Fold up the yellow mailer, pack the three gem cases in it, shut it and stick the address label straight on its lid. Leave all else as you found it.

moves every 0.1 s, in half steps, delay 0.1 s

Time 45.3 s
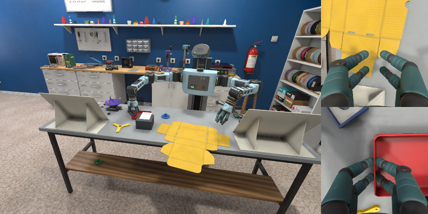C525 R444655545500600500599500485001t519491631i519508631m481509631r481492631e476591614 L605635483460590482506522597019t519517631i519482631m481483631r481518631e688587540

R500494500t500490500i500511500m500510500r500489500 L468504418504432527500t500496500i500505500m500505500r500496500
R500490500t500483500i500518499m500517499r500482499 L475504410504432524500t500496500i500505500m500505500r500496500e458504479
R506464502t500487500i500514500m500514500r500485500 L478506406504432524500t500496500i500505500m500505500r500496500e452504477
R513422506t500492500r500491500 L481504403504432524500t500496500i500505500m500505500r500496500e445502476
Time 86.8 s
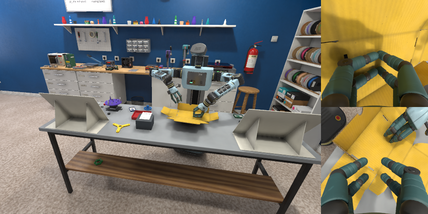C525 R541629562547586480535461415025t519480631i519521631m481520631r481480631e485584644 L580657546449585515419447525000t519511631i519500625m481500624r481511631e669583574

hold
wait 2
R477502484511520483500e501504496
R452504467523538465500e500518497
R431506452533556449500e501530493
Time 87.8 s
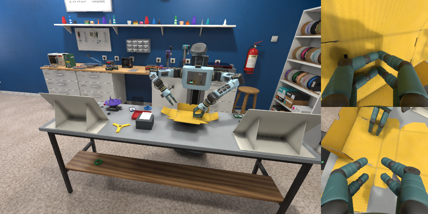C525 R528630552567571476489478403025t519480631i519521631m481520631r481480631e486590642 L580657546449585515419447525000t519511631i519500625m481500624r481511631e669583574

R440536450534562442500
R452558451535562444500e517576483
R462576454534560445500e522592489
R470594461531556448500e527604489
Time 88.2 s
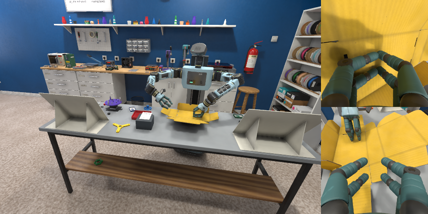C525 R519636544577553464453507412025t519480631i519521631m481520631r481480631e488601639 L580657546449585515419447525000t519511631i519500625m481500624r481511631e669583574

R479600468527548457500e532594492 Lt500497499
R504578475518534471500 Lr500496498
R531544481
R545512485
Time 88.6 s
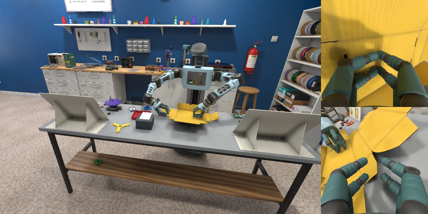C525 R516650538577541452438532428025t519480631i519521631m481520631r481480631e493613638 L580657546449585515419447525000t519511631i519499625m481500624r481511631e669582574

R546492494 Lr500496499
R541472507502500504500
R536452522505500507500
R541442528507500508500
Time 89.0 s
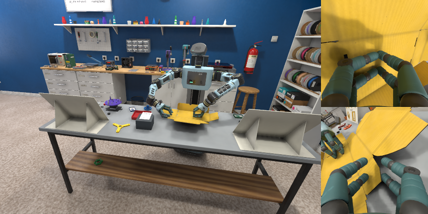C525 R523648537576542451437533430025t519480631i519521631m481521631r481480631e490612640 L580657546449585515419447525000t519511631i519500625m481500624r481511631e669582574

R550440527507500508500
R561450516508500509500
R570460505508502509500m500498500
R577474493511504509500m500497500e505468478
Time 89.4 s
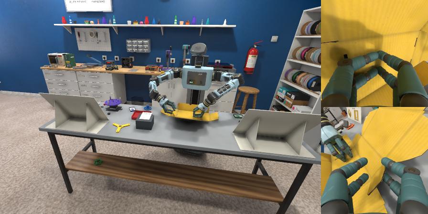C525 R531639541573548452434532432025t519480631i519521631m481523631r481480631e487607644 L580657546449585515419447525000t519511631i519499625m481499624r481511631e669583574

R581490483512506510500
R577508475514508511500m500496500
R572524468514510514500
R562538465516510515500
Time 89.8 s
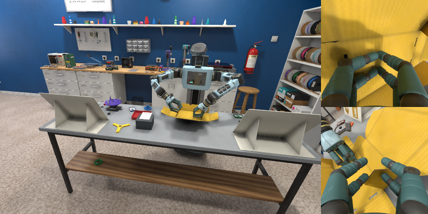C525 R544638538569556453430533437025t519480631i519521631m481521631r481479631e490603637 L580657546449585515419447525000t519511631i519499625m481500624r481511631e669582574

R549546465514510514500m500498499
R531536474510508510500 Lt500498499
R512518489
R488486511497498497500m500501500
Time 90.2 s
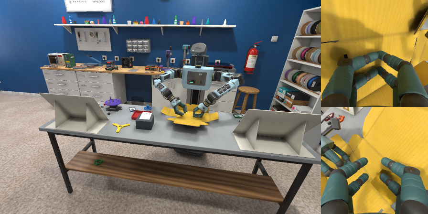C525 R551645533562564454425532443025t519480631i519521631m481518630r481479631e495602631 L580657546449585515419447525000t519511631i519499625m481500624r481511631e669582574

R466460529489494491500m500502500
R447446540486490486500m500503501
R439442544484488485500
R449434544486490486500e463492552
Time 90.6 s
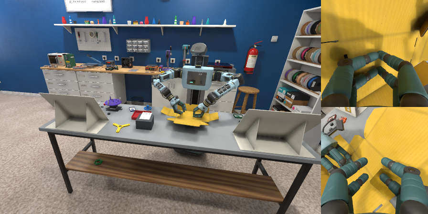C525 R546639537566559453428532439025t519480631i519521631m481519631r481479631e489602638 L580657546449585515419447525000t519511631i519499625m481500624r481511631e669583574

R466430542490492490500e469484545
R483444530494494495500
hold
hold
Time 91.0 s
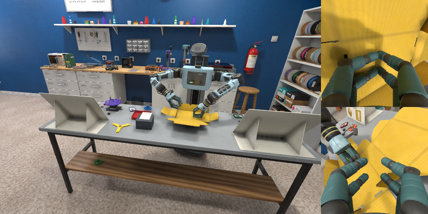C525 R541629543571552453432532434025t519480631i519521631m481520631r481479631e485600644 L580657546449585515419447525000t519511631i519499625m481500624r481511631e669583574

hold
R500498500
hold
hold
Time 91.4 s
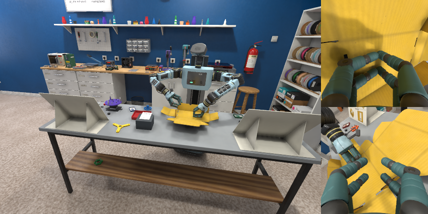C525 R541628543571552453433532434025t519480631i519521631m481520631r481479631e485600644 L580657546449585515419447525000t519511631i519499625m481500624r481511631e669583574

hold
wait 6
R504498501499498502500t500501500i500499500m500498500r500501500
R515496507495486519500t500505500i500495500m500495500r500505500
R529494515493470538500
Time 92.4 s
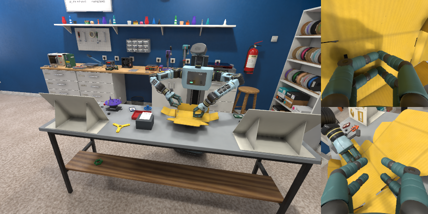C525 R541628544571553454433531432023t519481631i519520631m481519631r481480631e485600644 L580657546449585515419447525000t519511631i519499625m481500624r481511631e669583574

R542494521490458554500t500505500i500495500m500495500r500505500
R551498526492454561500t500505500i500495500m500495500r500505500
R562514534497458562500t500505500i500495500m500495500r500505500
R570534541504464559500t500505500i500495500m500495500r500505500
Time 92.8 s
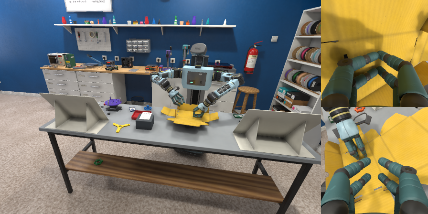C525 R549628548561572467445507417010t519487631i519514631m481513631r481486631e488594638 L580657546449585515419447525000t519511631i519499625m481500624r481511631e669583574

R573558543511476550500t500505500i500495500m500495500r500505500e535470454
R566578540514486540500t500505500i500495500m500495500r500505500e535484456
R549598529511494524500t500505500i500495500m500495500r500505500e526504467
R526606518507496513500t500504500i500495500m500495500r500505500 L501510506i500493504r500497498
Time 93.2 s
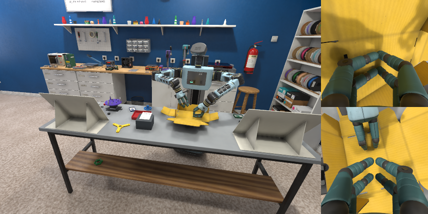C525 R559640555544587477454500411000t519493631i519508631m481508631r481492631e493590631 L580657546449585515419447525000t519511631i519500625m481500624r481511631e669582574

R511592509t500503499i500496499m500496499r500503499 L501492506t500503500i500488505m500487505r500501499
R503566505t500510495i500485493m500485493r500514493 L505468504t500511501i500479506m500480506r500509501
R502540501t500505498i500492497m500492497r500507497 L528434500500498500500t500516501i500474506m500476506r500514501
R502524504i500494498m500494498r500505498 L556410494497496503500t500512500i500478504m500480504e559458522
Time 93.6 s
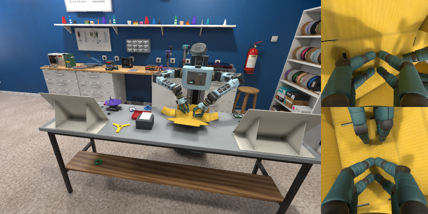C525 R560653555542588479455501411000t519495631i519506631m481505631r481494631e495595630 L580653547450585515419447525019t519520632i519485629m481485629r481517631e671581575

R502518504 L579406497484508507500t500506500i500489502m500490502r500507500
R502522504t500503498i500495497m500496498 L589422505467522515500t500500499i500497501m500497501
Rr500504498 L584450514452540521500t500498500i500501500m500501500r500499499
R502522501i500495497m500496498 L573472520444548525500t500497500i500503500m500502500
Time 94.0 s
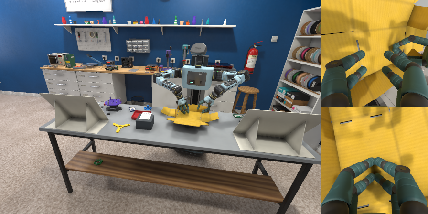C525 R560653556542588478455499411000t519495631i519507631m481506630r481494630e495595630 L594640547445583507425447539034t519525631i519475631m481476631r481523631e687575581

Rt500503499r500503499 L565488524439554525500
Rm500496499 L561494526437556527500t500498500m500502500r500499500
L560496528436556525500i500502500
Rm500497499r500503499 L560496525437556527500t500499500r500499500
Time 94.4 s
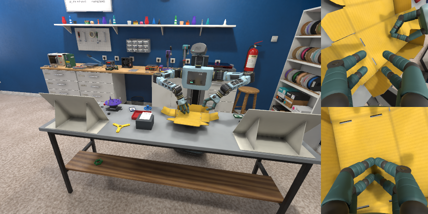C525 R560653555542588479455500411000t519494631i519507631m481506630r481494630e495595630 L604638551434575498450459576029t519522631i519477631m481478631r481522631e704582592

L560496525437556527500t500499500
Ri500496498r500502499 L560498525437556527500i500501500r500499500
Rt500502499 L558498526437556527500t500499500
L554500525437556527500t500499500i500501500m500501500r500499500
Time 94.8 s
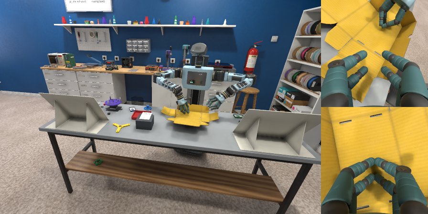C525 R561653555542588479455500411000t519495631i519507631m481506629r481493629e495595630 L614637555422562495483486597027t519521631i519479631m481479631r481521631e715590604

Rm500498500r500502500 L548506526436556528500
L538514526436556528500
L526526528435556527500
L512536530435556527500
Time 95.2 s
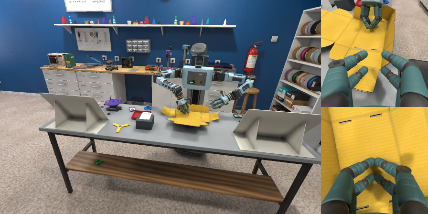C525 R561653555542588479455500411000t519494631i519507631m481506629r481493629e495595630 L621638560413549501513521597026t519521631i519479631m481479631r481521631e720594612

L498546532435556527500
Rr500501500 L489550532439552525500
L488538524457538519500
Rm500499500
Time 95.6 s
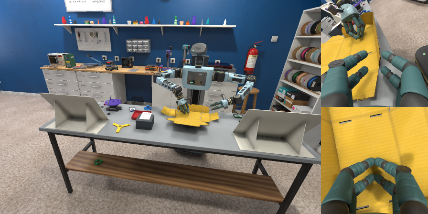C525 R561653555541588479455500411000t519494631i519507631m481506629r481493629e495595630 L620646565408538512533555577026t519521631i519479631m481479631r481521631e718595609

hold
Ri500496498 L499500502497502500500
hold
hold
hold
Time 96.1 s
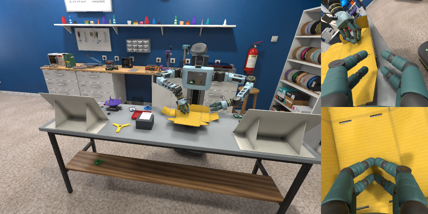C525 R561653555542588479455500411000t519494631i519507631m481506629r481493628e495595630 L620646566408537514535558573026t519521631i519479631m481479631r481521631e718595609

hold
Rr500500501
Rt500501499 L497500500
Rm500500501
hold
Rt500502499
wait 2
R499514504 L478500502503500500500
R501512506 L459498506504498498500
L447496506
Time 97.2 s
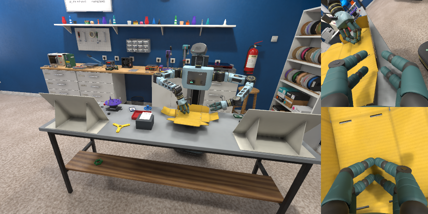C525 R561653555542588479455500411000t519494630i519507630m481506629r481494629e495595630 L617646566408537514535557574026t519521631i519479631m481479631r481521631e717595607

R500510503r500499500 L450492501504500498500
L455476482504504498500
L456462462507506495500
L446456449512506489500e454498442
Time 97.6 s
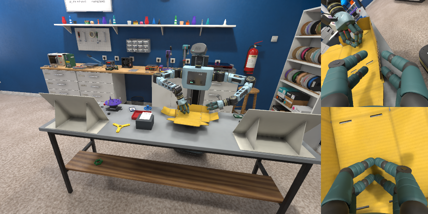C525 R561653555542588479455500411000t519494630i519507630m481506629r481493628e495595630 L609644564409538517537555575026t519521631i519479631m481479631r481522631e713595601

L432458450517502483500e443500434
L419472463522500476500r500498500e433506431
L411486477524498470500r500497500
L410502494522500464500
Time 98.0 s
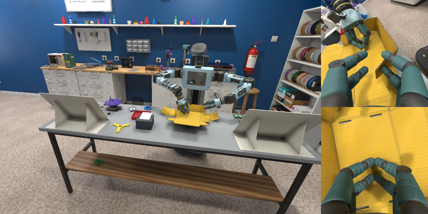C525 R561653555542588479455500411000t519494630i519507630m481506629r481493628e495595630 L598639557415547523544541580026t519521631i519479631m481479631r481523632e703595590

L414514508521502458500r500496499
L424524521518502455500
L435530533516500454500
L446534544515496453500
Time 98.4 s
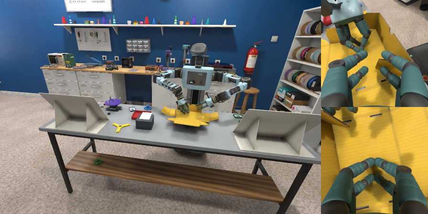C525 R561653555542588479455500411000t519494630i519507630m481506628r481493628e495595630 L585642559428562531553520583026t519521631i519479631m481479631r481519631e689591580

L457534550512494453500e427456472
L473524540508496468500r500501500e445464482
L490508522503498484500r500502501e475478493
R502510504500502500500 L511472499495498506500e519492508
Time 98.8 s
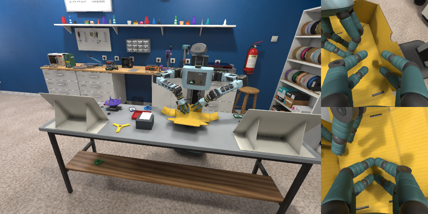C525 R561653555542588479455500411000t519494630i519507630m481506628r481493628e495595630 L580647565441574533553504585026t519521631i519479631m481479631r481518630e680585577

L528440487491496518500r500503501e552492521
L530428498489486501500
R502510504501500498500 L522438523491472472500r500503500
L513458551496464451500
